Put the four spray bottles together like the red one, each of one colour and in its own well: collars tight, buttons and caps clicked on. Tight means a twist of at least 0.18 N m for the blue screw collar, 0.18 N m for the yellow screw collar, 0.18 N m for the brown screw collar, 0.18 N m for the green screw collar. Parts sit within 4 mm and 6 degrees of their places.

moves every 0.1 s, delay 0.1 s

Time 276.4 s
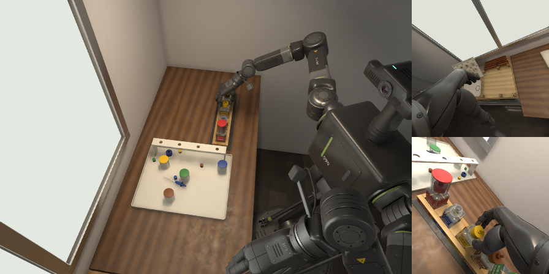C553 R519758506500600500404500471039t514519624i524574626m507573625r491540562l479540556e611678509 L520650285500600500596500529096t515512623i521394624m504394625r487393622l472396602e586657257

R499499498500466500500r500500502
R499499499500457500500r499500502l500500502
R499498499500448500500i500499500r499500502
R499498499500443500500i500499500r500500502l500500501
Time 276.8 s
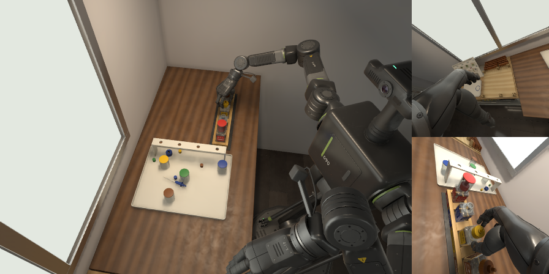C553 R519758506500600500437500422044t515518624i524577625m507576625r490540565l479539559e602686509 L521650285500600500596500529096t515512623i521394624m504394625r487393622l472396602e586657257

R500499499500441500500
R500499499501441500500
R500499499501442499500
R500499499501441499500
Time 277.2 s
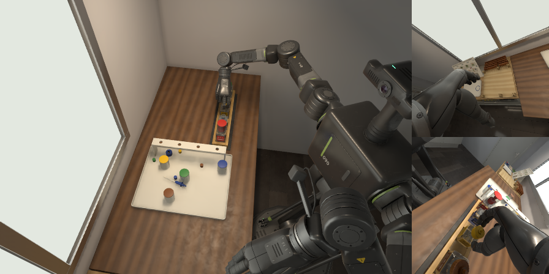C553 R518758506499600500516500401044t515518624i524576625m507576625r490540566l478539559e579684507 L520650285500600500596500529096t515512623i521394624m504394625r487393622l472396602e586657257

R501499499501441499500t500503500i500498500m500497500
R501500499501441499500t500505500i500496500m500495500e464495487
R501500499501445499500t500505500i500496500
R501499500501464499500t500505500i500496500m500495500
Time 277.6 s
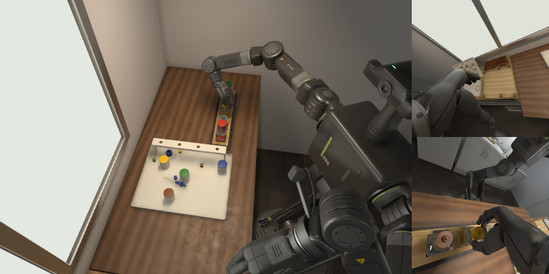C553 R518758506499600499583500444036t515522625i524573625m507572625r490540566l478539559e564682502 L520650284500600500596500529096t515512623i521394624m504394625r487393622l472396602e586657256

R502500500501485499500t500504500i500496500m500495500
Rt500504500i500496500m500495500
Rt500505500i500496500m500495500
Rt500500499i500496500m499500500
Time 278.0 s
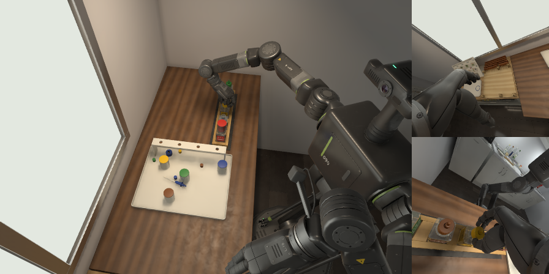C553 R518758506500600500590500456027t515525625i524568625m507567626r490540566l478539559e563682502 L520650285500600500596500529096t515512623i521394624m504394625r487393622l472396602e586657257

Rt500499500i500496501
Ri500496500
Rt500505499i500499499m500497499
R500499500500503500500t501511498i499498499m500495499r500500497l501501498
